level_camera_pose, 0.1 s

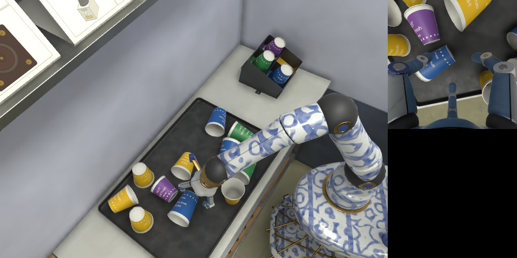R -61 1001 417, -28 95 17, 96 28 4, 86, tips 0 -51 146, 44 25 146, -44 26 146. Base. Camera 1111, -6 83 56, 100 7 0
R485750354472595517596528504086t500500500i500500500m500500500 B500500500

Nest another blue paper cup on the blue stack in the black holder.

R484751355472595517596528504086
